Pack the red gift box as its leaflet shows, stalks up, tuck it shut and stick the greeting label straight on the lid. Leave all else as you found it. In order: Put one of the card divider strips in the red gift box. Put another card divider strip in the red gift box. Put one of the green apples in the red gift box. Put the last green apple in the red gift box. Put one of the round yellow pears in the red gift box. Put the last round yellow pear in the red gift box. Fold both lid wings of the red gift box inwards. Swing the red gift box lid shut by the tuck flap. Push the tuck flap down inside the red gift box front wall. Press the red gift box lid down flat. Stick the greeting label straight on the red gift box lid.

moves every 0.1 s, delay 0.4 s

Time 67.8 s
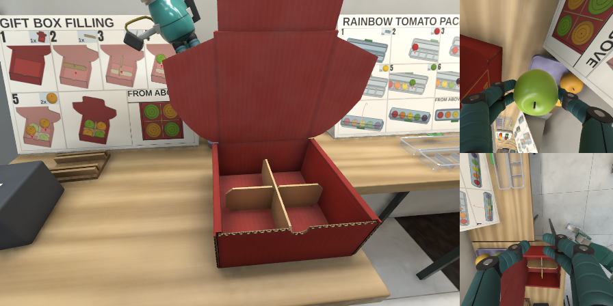C536 R580505304499600510507510401020t500481646i512518647m488518647e620454236 L486529348535593511469500595061t500540645i512461646m488461646e400467305 E520537

L477498451497515506500
L480498450497515507500
L489496450497515506500
L501495451497514505500
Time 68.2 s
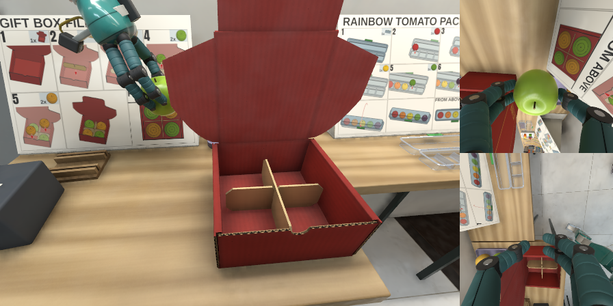C536 R580505304499600510507510401020t500481646i512518647m488518647e620454236 L467528336538593503493499600061t500540645i512461646m488461646e384461293 E520537

L517494455496512503500
L531494460496508500500e515508518
L541494467496506499500
L547496473497507499500
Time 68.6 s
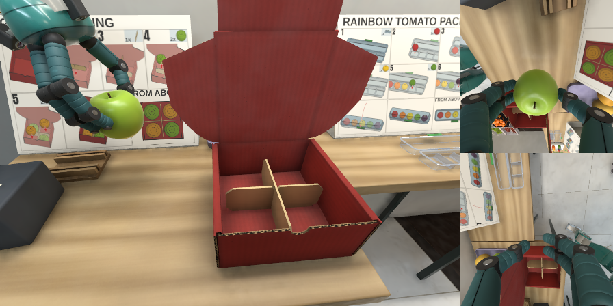C536 R580505304499600510507510401020t500481646i512518647m488518647e620454236 L459527315529595493515503599061t500540645i512461646m488461646e378454286 E520537

L551499481499509499500
L553503488500510499500
L553506495500511499500e555521532
L553508500501512499500
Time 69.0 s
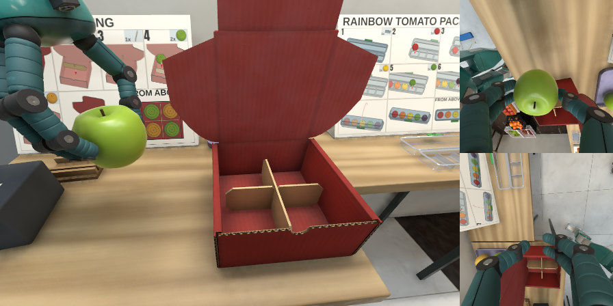C536 R580505304499600510507510401020t500481646i512518647m488518647e620454236 L470525297526595485528508596061t500540645i512462646m488461646e383457292 E520537

L554509503502512499500
L554510503502512499500
L553510504502512499500
L551509504502511499500
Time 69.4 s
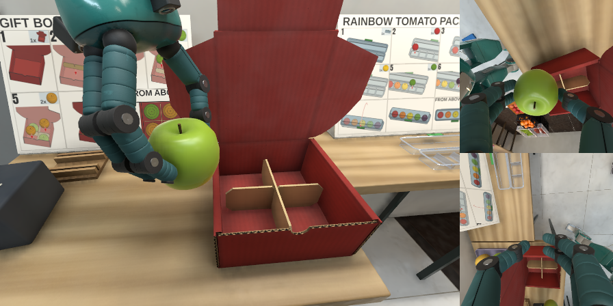C536 R580505304499600510507510401020t500481646i512518647m488518647e620454236 L492526291524595480542509590061t500540645i512462646m488461646e404468307 E520537

L542507503502509499500
L531505502501507499500
L518503501
L508501501
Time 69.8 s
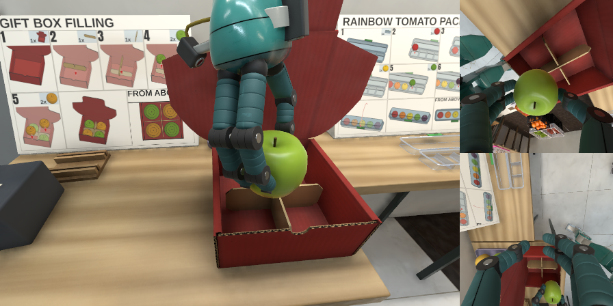C536 R580505304499600510507510401020t500481646i512518647m488518647e620454236 L515531293521595478558507581061t500540645i512462646m488461646e429475314 E520537

L502500501501500499500
hold
hold
hold
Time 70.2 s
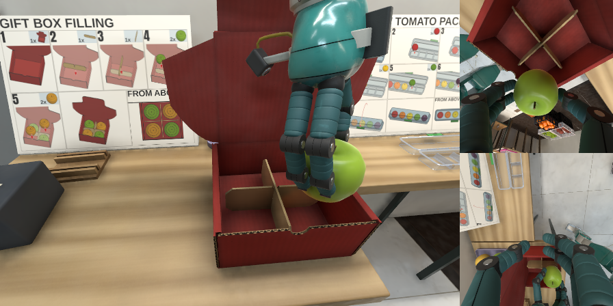C536 R580505304499600510507510401020t500481646i512518647m488518647e620454236 L530533293519595476566506575061t500540645i512462646m488461646e444477315 E520537

L500511502500498500500
L500523505500496500500
L500529504500496500500
L500527502500498500500
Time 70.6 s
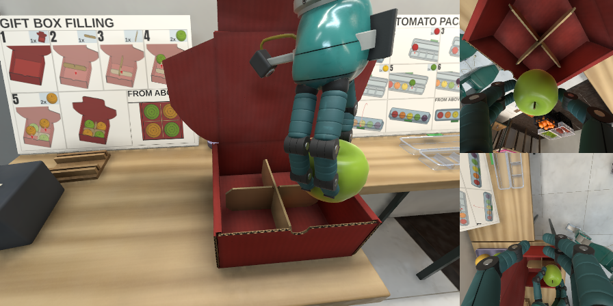C536 R580505304499600510507510401020t500481646i512518647m488518647e620454236 L530533293519595477566504575061t500540645i512462646m488461646e445477315 E520537

L500520503
L500511504
L499505502
L499504498
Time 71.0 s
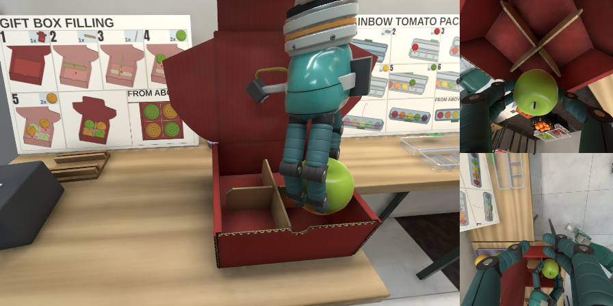C536 R580505304499600510507510401020t500481646i512518647m488518647e620454236 L530543295520595478563505578061t500540645i512462646m488461646e444481314 E520537

L500506497
L501510498
L500512499
L500512499
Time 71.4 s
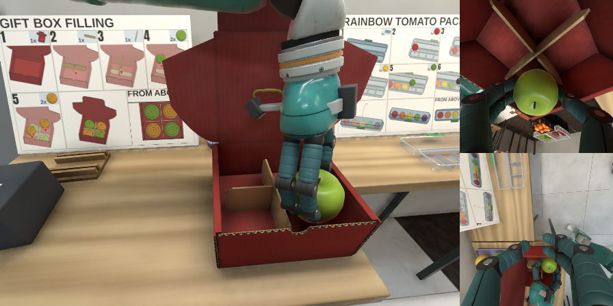C536 R580505304499600510507510401020t500481646i512518647m488518647e620454236 L530548296520595478563505578061t500540645i512462646m488461646e444485313 E520537

L500507500
L500502500
hold
hold
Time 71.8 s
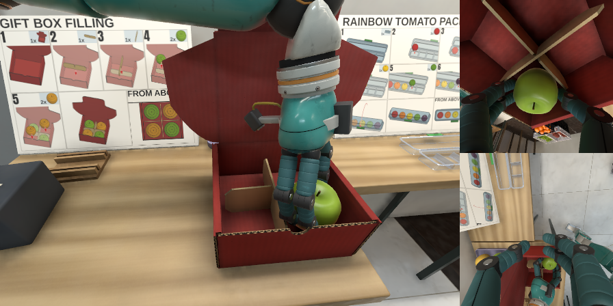C536 R580505304499600510507510401020t500481646i512518647m488518647e620454236 L530552295520595478563505578060t500539645i512461647m488462646e445487312 E520537

L500500500t500489499i500509499m500508499
Lt500499500i500501500m500501500
Lt500502500i500498500m500498500
Lt500502500i500497500m500497500
Lt500502500i500497500m500497500
Lt500502500i500498500m500497500
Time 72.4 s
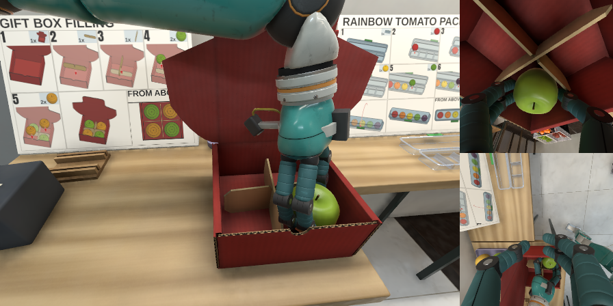C536 R580505304499600510507510401020t500481646i512518647m488518647e620454236 L530554295520595478563505578061t500540645i512461647m488462646e445488312 E520537

hold
Lm500497500
hold
L500499500m500497500
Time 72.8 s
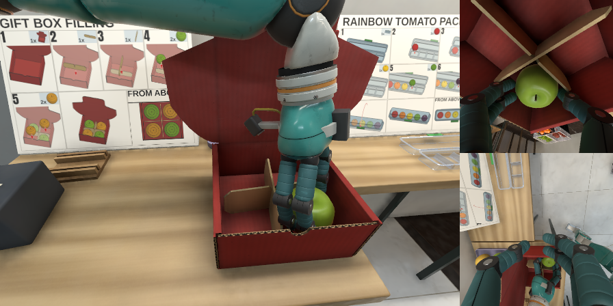C536 R580505304499600510507510401020t500481646i512518647m488518647e620454236 L530554295520595478563505578066t500542645i512458647m488460646e445488312 E520537

L500493500m500497500
L500484500m500497500
L499475499
L499467499
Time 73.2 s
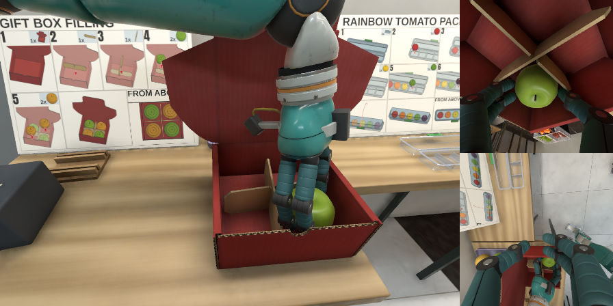C536 R580505304499600510507510401020t500481646i512518647m488518647e620454236 L530554295520595478563505578068t500544645i512458647m488459646e445488312 E520537

L493460499502502502500m500501500e496472507
L482456496506507503500
L472455493509512505500
L466457492510514506500
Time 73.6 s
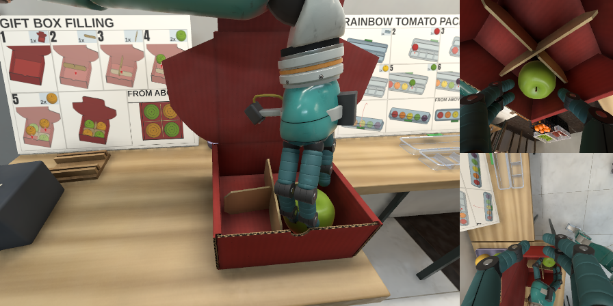C536 R580505304499600510507510401020t500481646i512518647m488518647e620454236 L530547295520595478563504578069t500544645i512458647m488457646e444485313 E520537

L465458492511514506500
L465458492511514506500
L465459493511514506500
L464461496511514507500
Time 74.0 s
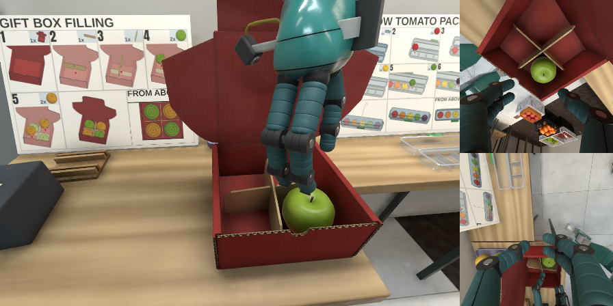C536 R580505304499600510507510401020t500481646i512518647m488518647e620454236 L523529293515598484569501572069t500544645i512457647m488457646e441472315 E520537

L463466504510515505500
L463475516508517502500
L463485528506517501500
L463492538505517499500
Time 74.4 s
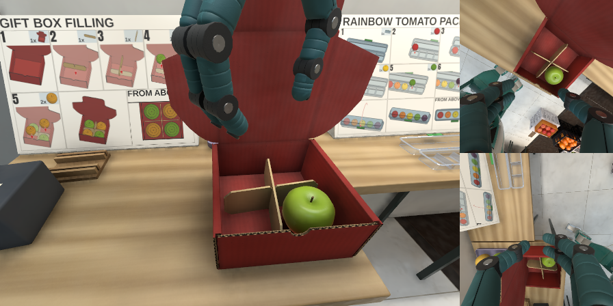C536 R580505304499600510507510401020t500481646i512518647m488518647e620454236 L510513291507600497581497558069t500544645i512457647m488457646e435457316 E520537

L464496542505517498500
L464498543505517498500e449498475
L467499543505518498500
L471502544505518498500
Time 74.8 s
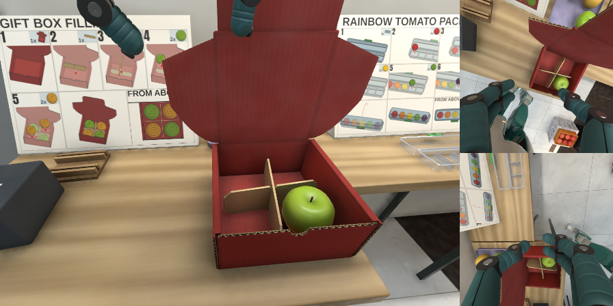C536 R580505304499600510507510401020t500481646i512518647m488518647e620454236 L492500297503599511594493534069t500544645i512457647m488457646e419449312 E520537

L480509542505518498500
L492518540504519499500
L505526537503519501500
L517533534503519502500
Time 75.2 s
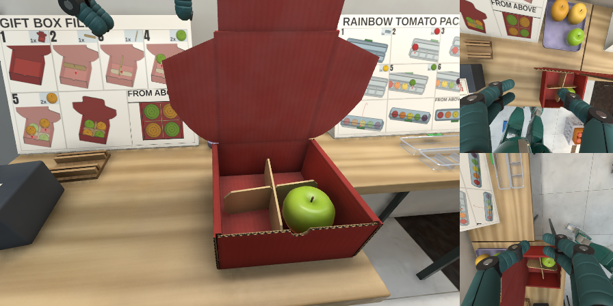C536 R580505304499600510507510401020t500481646i512518647m488518647e620454236 L477498315510598516599489509069t500544645i512457647m488457646e397449302 E520537

L527536531503518501500
L533536528504518501500
L538533525506518501500e535520519
L542529522508518501500
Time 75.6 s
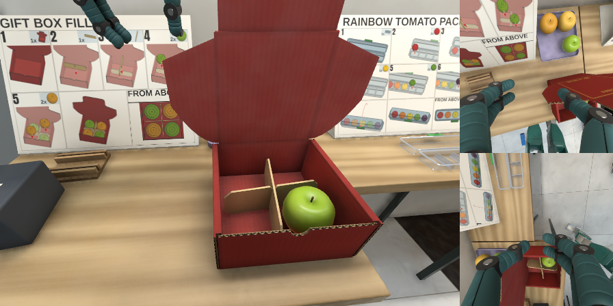C536 R580505304499600510507510401020t500481646i512518647m488518647e620454236 L472504331515597517598487485069t500544645i512457647m488457646e393453300 E520537

L545526520509518501500
L547525519509517501500
L548524518509517500500
L548524518509517500500
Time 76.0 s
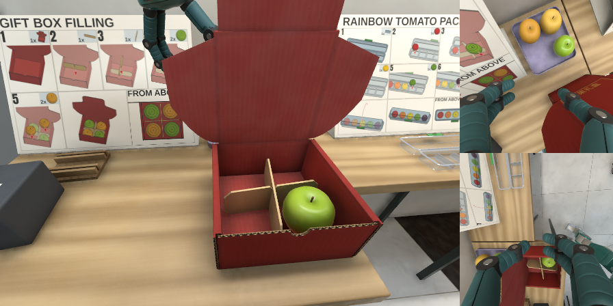C536 R580505304499600510507510401020t500481646i512518647m488518647e620454236 L486521345518597517589491456069t500544645i512457647m488457646e406463308 E520537

L543521516508515500500
L535517513506512500500
L525511509505509500500
L513506505
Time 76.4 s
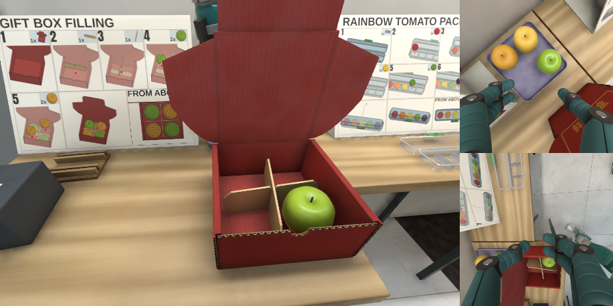C536 R580505304499600510507510401020t500481646i512518647m488518647e620454236 L502531353521595522577498436069t500544645i512457647m488457646e423471314 E520537

L505502501
hold
hold
L500500500500501500500
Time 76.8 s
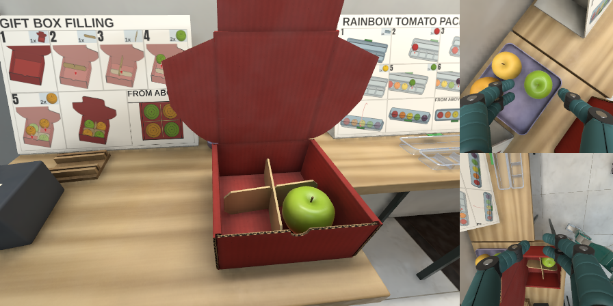C536 R580505304499600510507510401020t500481646i512518647m488518647e620454236 L519540360526593527561506421069t500544645i512457647m488457646e437476315 E520537

hold
hold
hold
L499510500t500504500i500496500m500496500
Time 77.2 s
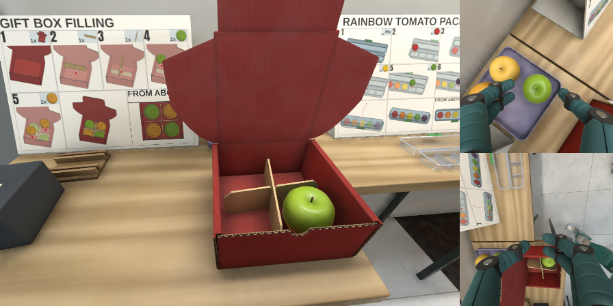C536 R580505304499600510507510401020t500481646i512518647m488518647e620454236 L521540360526593527561506421069t500544645i512457647m488457646e438477315 E520537

L498521501
L497526501
L498524501
L499524500
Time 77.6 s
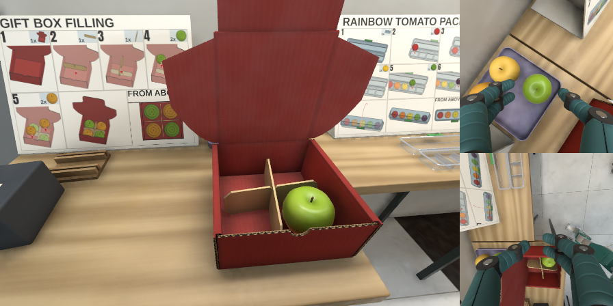C536 R580505304499600510507510401020t500481646i512518647m488518647e620454236 L521540360526593527560506420069t500544645i512457647m488457646e438477315 E520537

L499523499
L500514500
hold
hold
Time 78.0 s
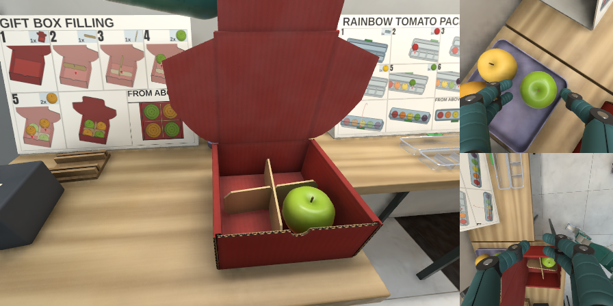C536 R580505304499600510507510401020t500481646i512518647m488518647e620454236 L520550360526593527560506420076t500547645i512454647m488454646e438481314 E520537

hold
Lt500491500i500508500m500509500
Lt500488500i500512500m500512500
Lt500488500i500512500m500512500
Lt500499500i500501500m500500501
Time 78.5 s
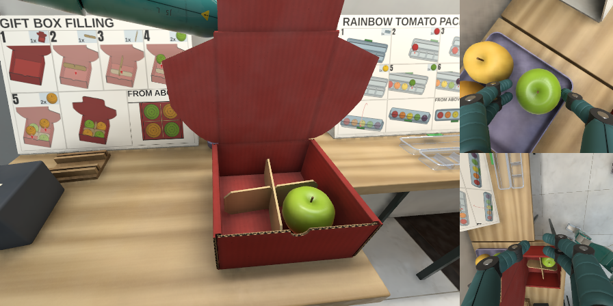C536 R580505304499600510507510401020t500481646i512518647m488518647e620454236 L520556360526593527560507420076t500547645i512454647m488454646e439485313 E520537

Lt500492499i500505499m500503500
Lt500484497i500511498m500509498
Lt500480496i500515497m500514497
Li500515498
Lt500478496i500518498m500516498
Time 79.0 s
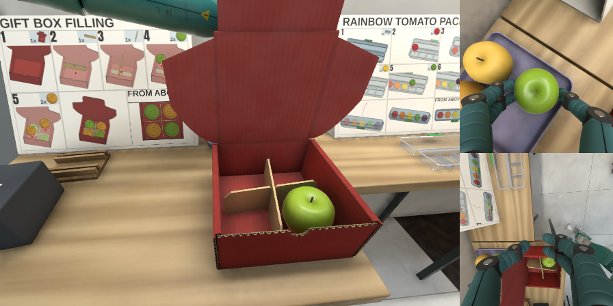C536 R580505304499600510507510401020t500481646i512518647m488518647e620454236 L520556360526593527560507420064t500542646i512460647m488461647e439485313 E520537

hold
hold
L500494500t500479496m500517497
L499486500
